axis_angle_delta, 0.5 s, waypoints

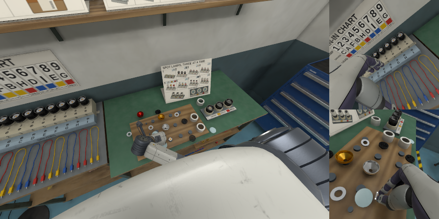R 378 -85 59, 34 1 -94, -4 -100 -2, 0, tips 15 38 125, 17 51 125, 6 44 67, -10 42 60, -22 40 54. L 412 470 400, 0 0 -100, -100 0 0, 96, tips 15 12 123, 21 -106 124, 4 -106 125, -13 -107 122, -28 -104 102. Base. Head -22 55. Camera 117 -26 745, 53 -21 -82, -37 -93 0

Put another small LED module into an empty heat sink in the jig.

right position: 2.2 -20.4 3.9; rotation: -0.43 -0.08 -0.90 1.1; thumb: 0.1 0.9 -0.3; index: 0.0 -0.3 -0.1; middle: 0.0 0.0 0.0; ring: 0.0 0.0 0.0; little: 0.0 0.0 0.0
left position: 0.0 -0.1 0.0
base: 0.0 0.0 0.0
head: 0.1 0.0
